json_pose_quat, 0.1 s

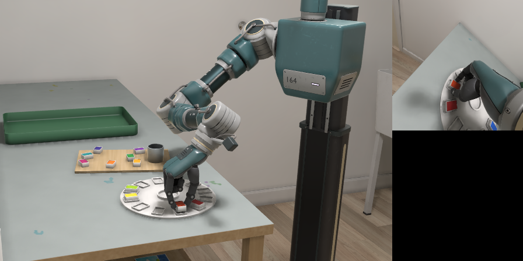R 559 -41 33, 0 0 -100, 87 -50 0, 8, tips 16 31 125, 15 64 126, 7 43 69, -10 41 61, -21 40 55. Base. Camera 1490 767 601, -74 -61 -30, -64 77 3
{"arm": {"position": [0.559, -0.041, 0.033], "rotation": [0.001, -0.865, -0.501, 0.000], "gripper": 0.008, "thumb": [0.016, 0.031, 0.125], "index": [0.015, 0.064, 0.126], "middle": [0.007, 0.043, 0.069], "ring": [-0.010, 0.041, 0.061], "little": [-0.021, 0.040, 0.055]}, "base": [0.000, 0.000, 0.000]}

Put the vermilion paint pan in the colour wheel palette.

{"arm": {"position": [0.559, -0.041, 0.027], "gripper": 0.000, "thumb": [0.017, 0.037, 0.124], "index": [0.016, 0.058, 0.124], "middle": [0.007, 0.043, 0.068], "ring": [-0.010, 0.041, 0.060]}}
